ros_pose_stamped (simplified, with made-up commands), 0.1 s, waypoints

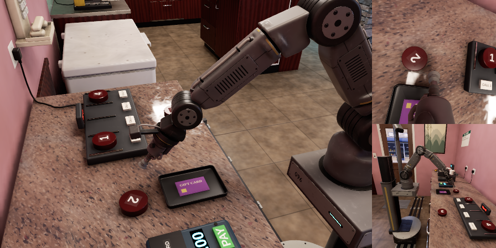R 639 -113 90, 57 -10 -82, 35 -87 35, 40. Base. Camera 708 478 618, -25 -79 -56, -95 30 1
pose: {position: {x: 0.6386, y: -0.1127, z: 0.0895}, orientation: {x: 0.927, y: 0.224, z: 0.276, w: 0.122}}
gripper: {position: 0.0400}
base: {forward: 0.0000, left: 0.0000, turn_left: 0.000}

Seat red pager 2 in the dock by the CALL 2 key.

pose: {position: {x: 0.6538, y: -0.0696, z: 0.0745}, orientation: {x: 0.909, y: 0.272, z: 0.290, w: 0.124}}
